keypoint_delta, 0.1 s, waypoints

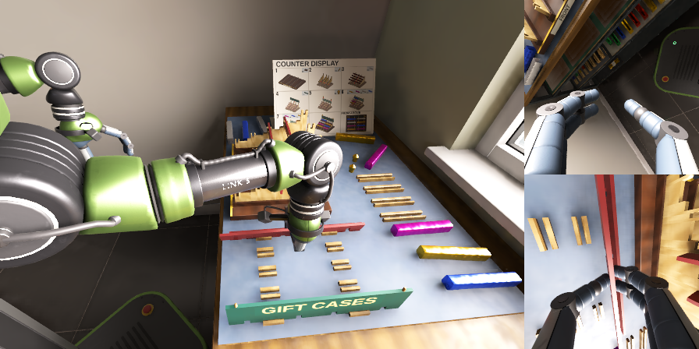R 76 452 345, -3 90 44, -7 -44 90, 0, tips 0 -8 144, 12 8 146, -12 8 146. L -394 388 542, 35 90 25, -56 42 -71, 36, tips 0 27 146, 12 -26 147, -12 -26 147. Base. Camera 523, 0 64 77, 100 -1 0

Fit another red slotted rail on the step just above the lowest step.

R469462520516498503523497502t500530480i500472484m500476486 L500500501496502497502499503t500500500i500500500m500500500 B500500500
